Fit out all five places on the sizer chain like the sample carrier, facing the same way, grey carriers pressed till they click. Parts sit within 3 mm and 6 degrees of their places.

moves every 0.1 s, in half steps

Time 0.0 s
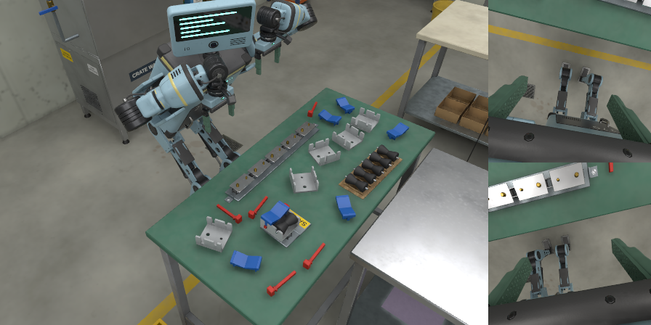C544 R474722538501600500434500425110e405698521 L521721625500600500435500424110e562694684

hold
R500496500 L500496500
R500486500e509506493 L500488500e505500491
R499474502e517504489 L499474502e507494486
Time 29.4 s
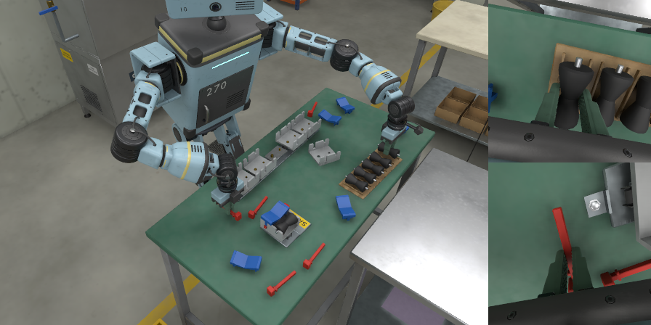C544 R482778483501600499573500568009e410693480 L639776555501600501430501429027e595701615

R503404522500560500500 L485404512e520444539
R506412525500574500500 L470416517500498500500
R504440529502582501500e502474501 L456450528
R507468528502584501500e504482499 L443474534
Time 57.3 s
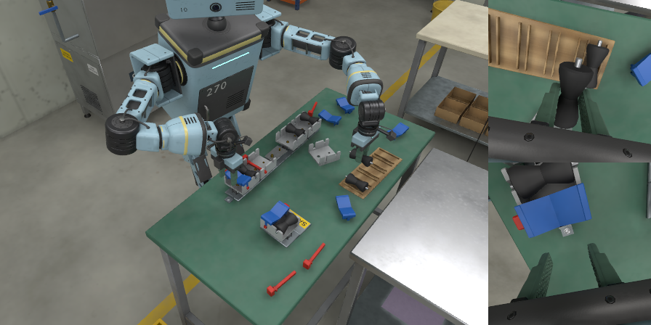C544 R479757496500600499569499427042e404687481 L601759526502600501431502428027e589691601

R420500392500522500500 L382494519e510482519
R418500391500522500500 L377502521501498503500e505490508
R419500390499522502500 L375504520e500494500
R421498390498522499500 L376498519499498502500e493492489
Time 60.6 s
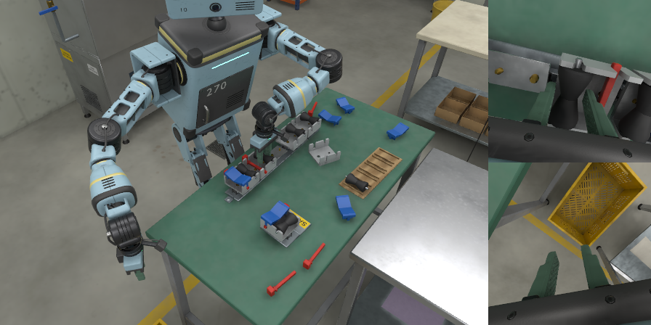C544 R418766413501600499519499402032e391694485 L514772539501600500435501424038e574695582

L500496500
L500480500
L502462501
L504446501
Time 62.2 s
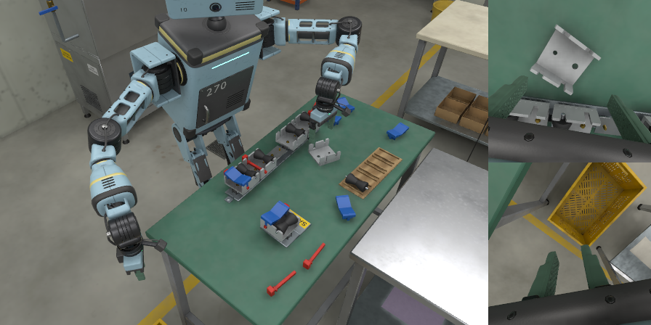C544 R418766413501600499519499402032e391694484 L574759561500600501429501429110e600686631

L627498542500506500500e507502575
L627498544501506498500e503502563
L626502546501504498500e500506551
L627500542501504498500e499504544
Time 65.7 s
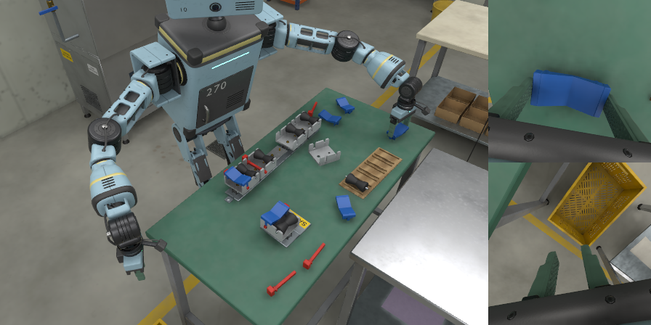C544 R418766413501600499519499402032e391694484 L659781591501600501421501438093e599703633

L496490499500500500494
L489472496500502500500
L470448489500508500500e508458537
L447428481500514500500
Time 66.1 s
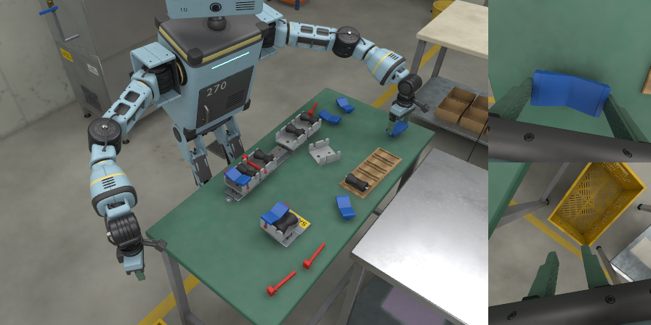C544 R418766413501600499519499402032e391694484 L656776590501600501420502440093e600698637

L429416472499518502500
L407412464501524503500
L386416456501530503500
L375442452500532500500e499468521
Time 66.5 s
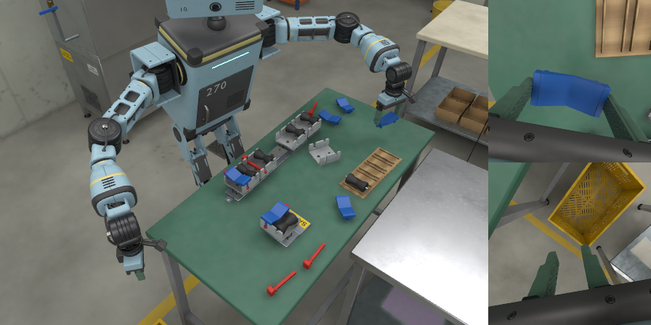C544 R418766413501600499519499402032e391694484 L637758582501600501411501455093e600689648

L373472451500532500500e499478502
L373492451501532503500e501488485
L374498450501534503500e501494473
L374502450501534503500e501496462
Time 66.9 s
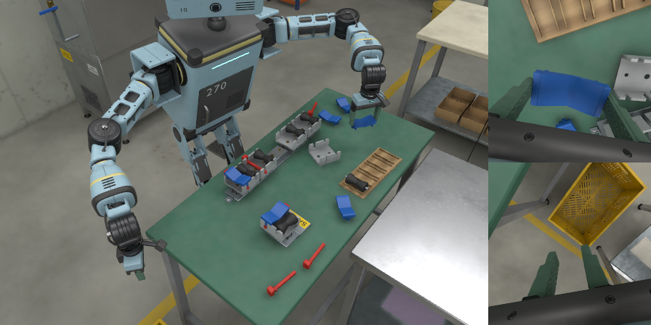C544 R418766413501600499519499402032e391694484 L614754573501600501403501474093e600685646

L374498450499532502500e499494455
L375500452499532502500e497496444
L377500451500532500500e495496432
L376500450500532500500e490496422
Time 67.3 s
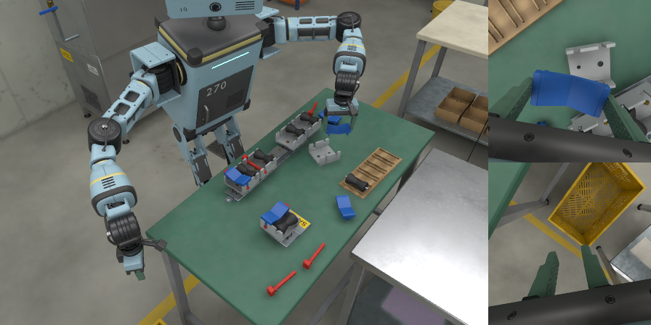C544 R418766413501600499519499402032e391694484 L584754561501600501400501501093e600684634

L375500452499532502500e484496415
L375498452499532502500e478494409
L377502453502532501500e472498402
L377502453500532500500e462500399
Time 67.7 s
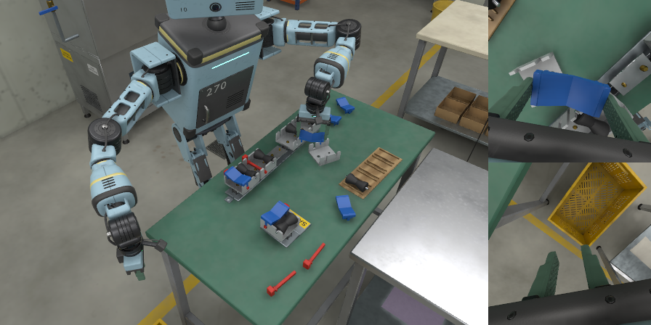C544 R418766413501600499519499402032e391694484 L557754550501600501403501525093e595683614

L375498452500532500500e453500400
L375500452499532502500e443502398
L377500451499532502500e436504402
L379502452500532500500e428506406
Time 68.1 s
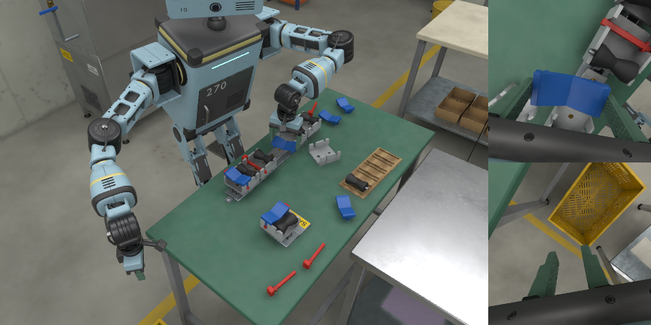C544 R418766413501600499519499402032e391694484 L531754539501600501412500547093e583683593

L380504454500532500500e422508412
L399514463499526502500e428514429
L424518470497520501500
L456518482498512499500
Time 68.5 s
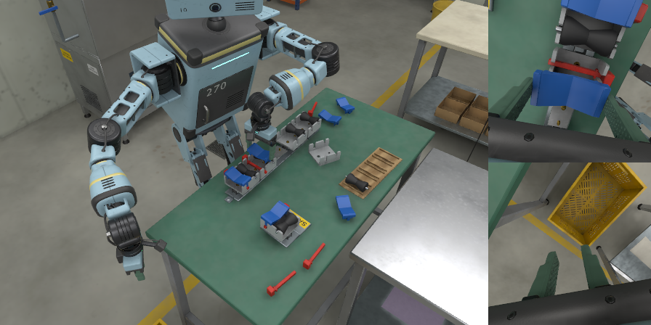C544 R418766413501600499519499402032e391694484 L509756531501600500423501564093e568686577

L481514493
L496506499
hold
hold
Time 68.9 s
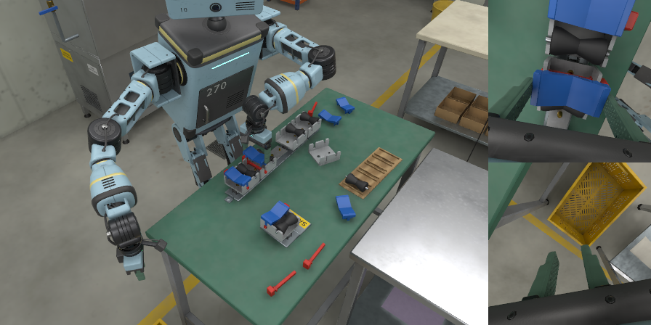C544 R418766413501600499519499402032e391694484 L506758530501600500424501565093e566687575

hold
L500508500499502502500
L500514500
L500520500
L500520500
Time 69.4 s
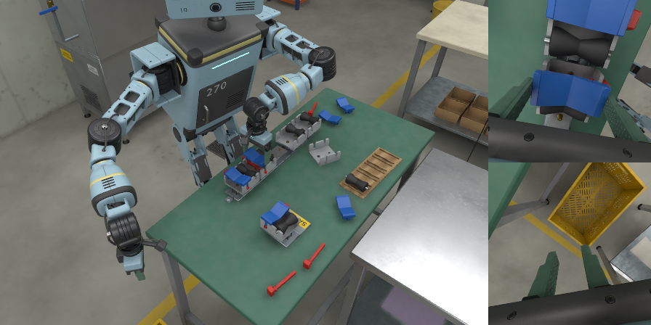C544 R418766413501600499519499402032e391694484 L507761530501600500425501566093e566689575

L500520500
L500520500
L500518500
L500516500
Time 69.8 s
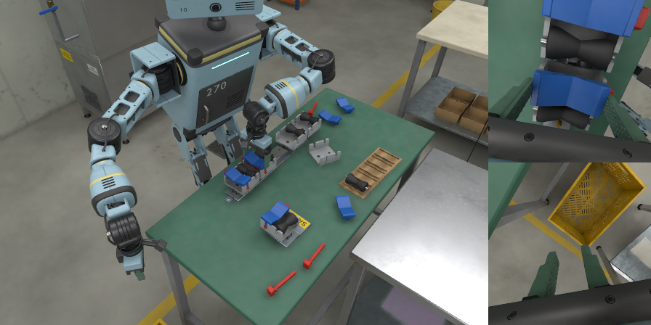C544 R418766413501600499519499402032e391694484 L506765530501600500425501566093e566691575

hold
hold
hold
L500502500500500500511
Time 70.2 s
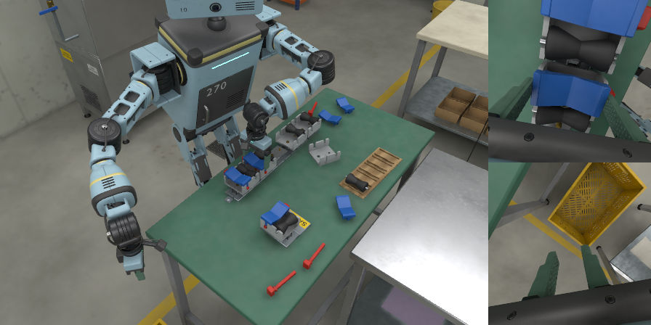C544 R418766413501600499519499402032e391694484 L506766530501600500425501566093e566692575

hold
hold
hold
R500504500 L500490500
R500508500 L500474500
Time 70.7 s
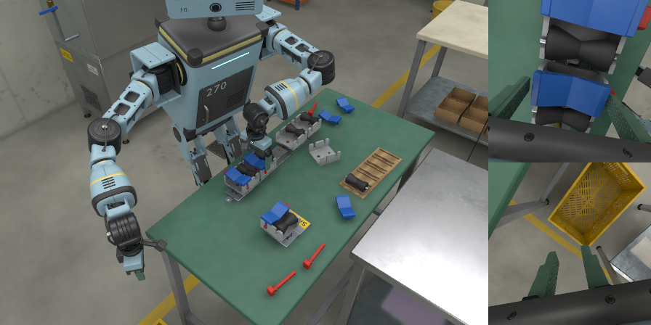C544 R418766413501600499519499402032e391694484 L506766530501600500425501566104e566692575

R500512500 L505462498500504500506
R500514500499500502500 L515460493500514500500e506472507
R500512500 L530470481500528500500e511478510
L549486471500546500500e515492512
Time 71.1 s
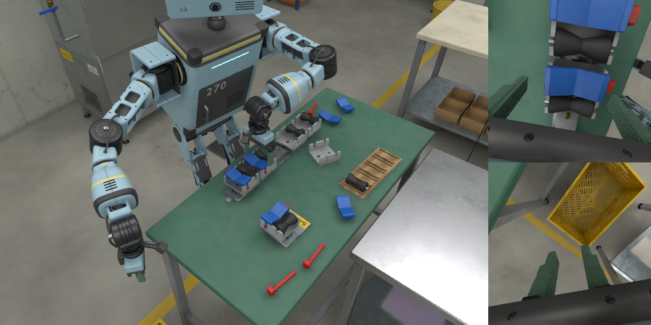C544 R418768413500600499519499402032e392695484 L510758528501600500432501574110e567687576

L567500463500560500500e519504513
L577500458500568500500e519504513
L578502456501572498500e515506512
L575506457499572497500e510510508
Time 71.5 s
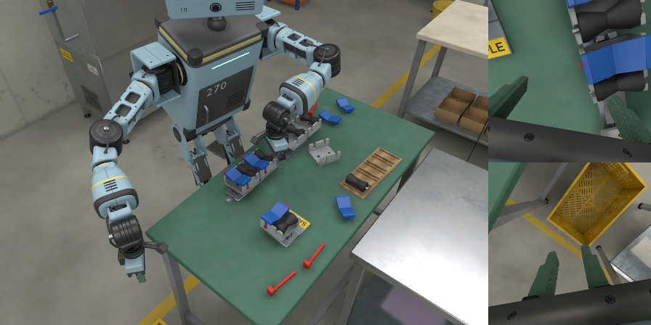C544 R418769413500600499519499402032e392695484 L523758521500600501467500594110e571688579

L564516464498562499500e505514504
L550528474500546500500
L530540483500530500500
L512544491
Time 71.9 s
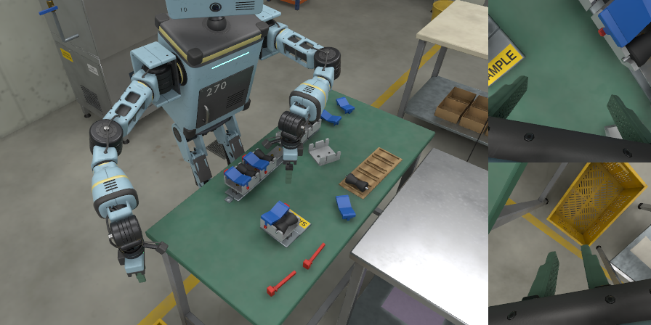C544 R418769413500600499519499402032e392695484 L536764514500600501509499600110e571692580

L503540499
R500500500 L500528500
L500514500
hold
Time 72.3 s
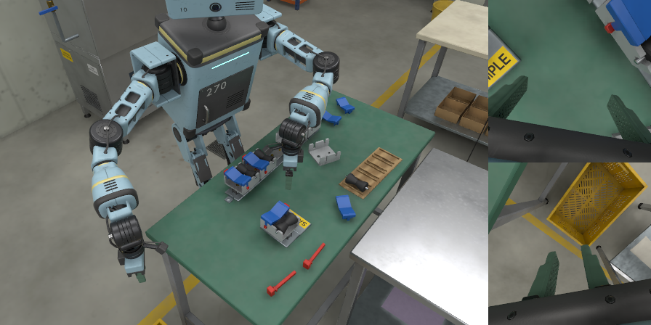C544 R418769413500600499519499402032e392695484 L536770514501600501511499599110e571696579

hold
B500500501
B500500508
L500500500 B501500521
B502499536
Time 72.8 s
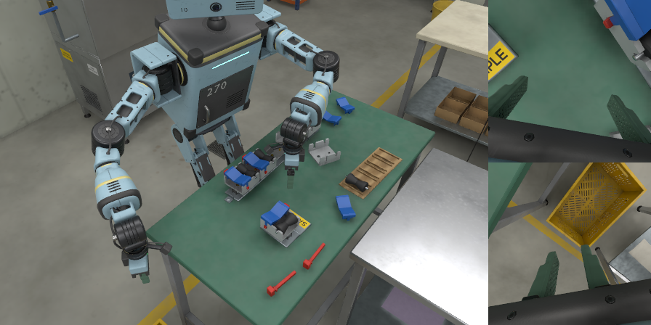C544 R423769412500600499522499402032e395695482 L539770516501600501508499600110e572696582

B503499549
B504499560
L500502500500502500500 B504499568
B504499572
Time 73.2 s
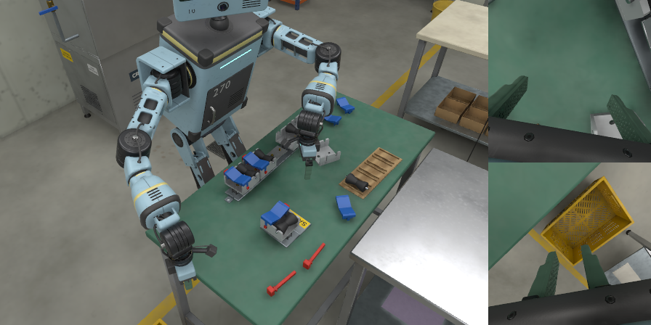C544 R458769407500600499538499408032e419695471 L554770528501600501491499600110e575696600

L500500500 B504499573
B505499572
B504499567
B503499558
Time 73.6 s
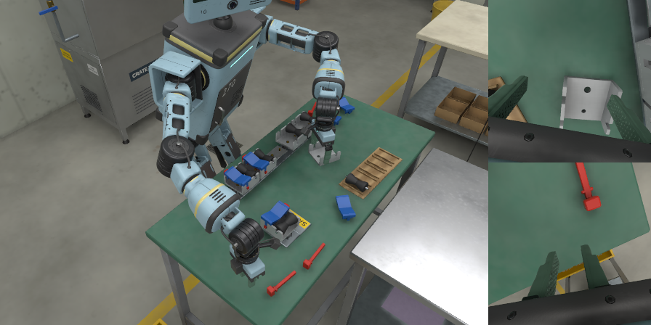C544 R503769409500600499557499418032e450695463 L571770548500600501471499596110e576696622

B503500546
B502500534
B501500519
hold
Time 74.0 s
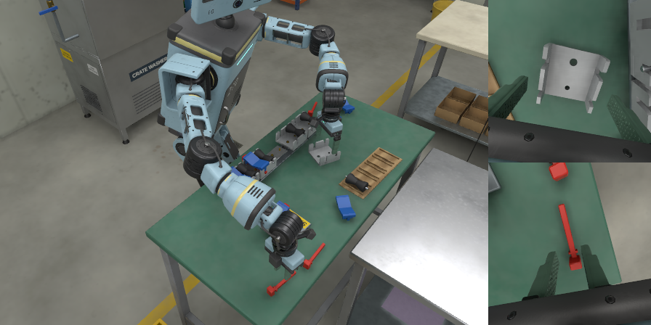C544 R524769414500600499565499424032e466695462 L577770559500600501460499592110e574696634

hold
hold
hold
hold
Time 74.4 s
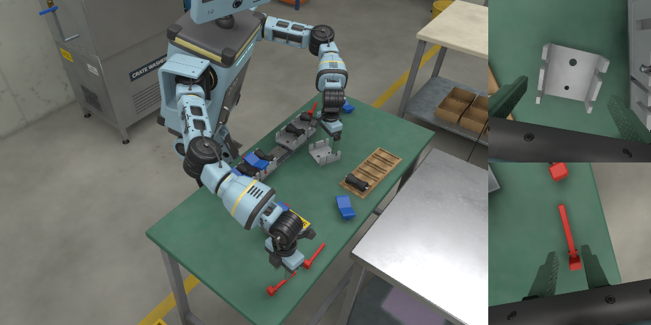C544 R524769413500600499565499424032e466695462 L577770559500600501461499592110e574696633

R500514500 L498512499
R499528497 L496524499
R499542497 L498536499
R499548497 L501540498
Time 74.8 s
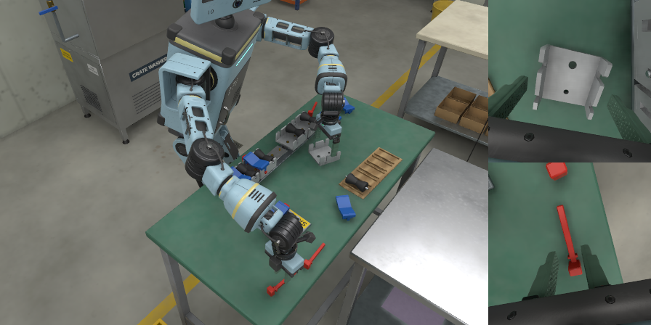C544 R524774413500600499565499424032e468697463 L577774559500600501461499592110e574699633

R498550499 L500542500
R500544500 L498538499
R500532500 L500528500
R500520500 L500518500
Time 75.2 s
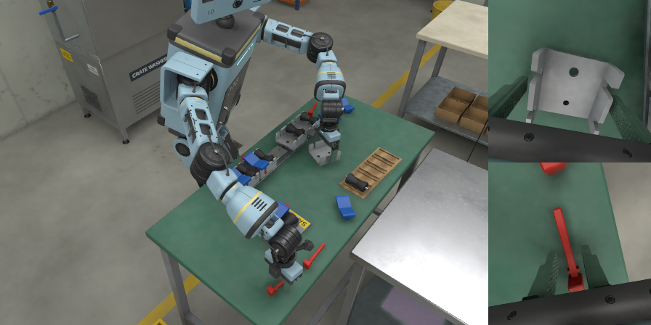C544 R524783413500600499565499424032e471702464 L576782559500600501461499592110e573704632

R500510500 L500508500
L500502500
hold
hold
hold
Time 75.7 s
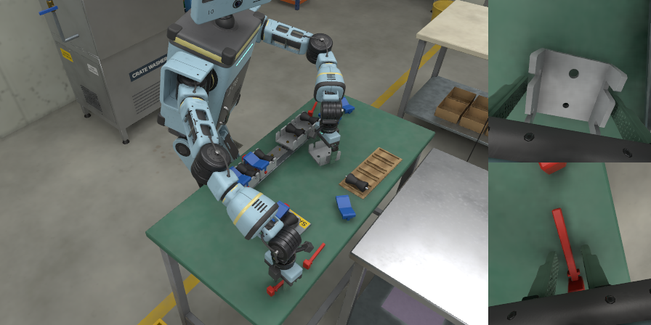C544 R524785413500600499565499424032e471703464 L576783559500600501461499592110e573704632

R500500500500500500468 L500500500500500500470
hold
hold
hold
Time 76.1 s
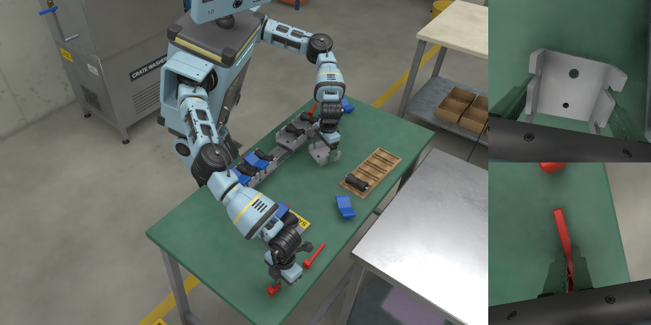C544 R524785413500600499565499424009e471703464 L576783559500600501461499592091e573704632

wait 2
R500498500 L500498500
R500490500 L500482500
R500480500 L500458500
R500466500 L497426501e508452507
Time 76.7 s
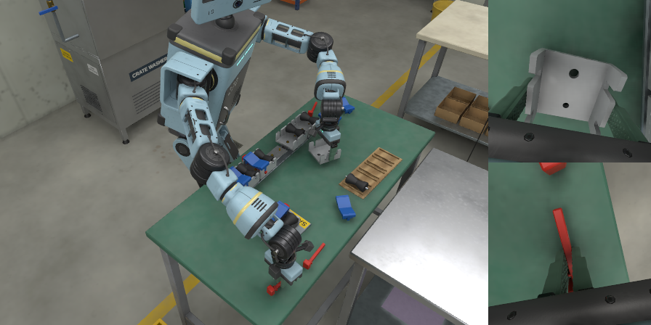C544 R524783413500600499565499424009e470702464 L577779559501600501461499592091e573702632

R500458500 L489406500500498500500e508440507
R500462500503500499500 L469398497500492500500e505440504
R499476502 L444414497502486501500e503452499
R500488500 L420442492500480500500e498466489
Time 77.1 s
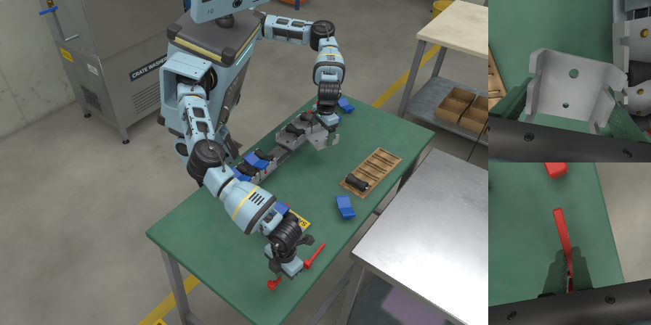C544 R524775413501600500565500424009e468698463 L570759558501600501455500589091e575690633

R500496500 L401474491500474500500e493480478
L393492491500472500500e488490470
L392500492502472501500e483496464
L392502492500472500500e479498458
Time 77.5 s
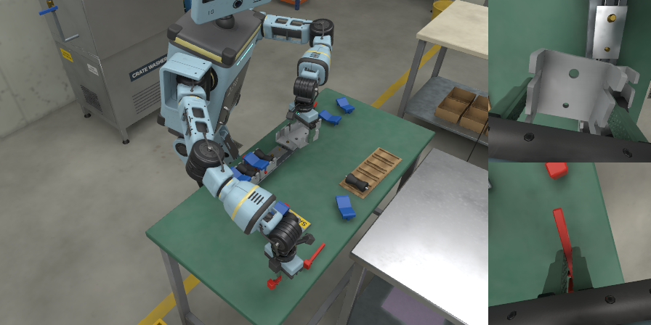C544 R524774413501600500565500424009e467698463 L548756556502600501439500579091e572687627

L395506491500472500500e478502456
L411514493499476502500e479508458
L432520494499482502500
L461516496500490500500
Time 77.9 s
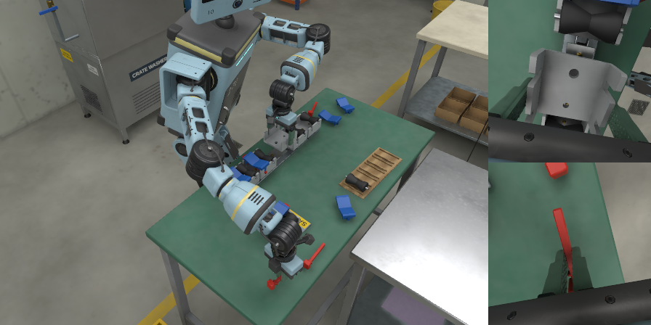C544 R524775413501600500565500424009e467698463 L529759555501600500426501567091e568688619

L484512498500496500500
L496506501
hold
hold
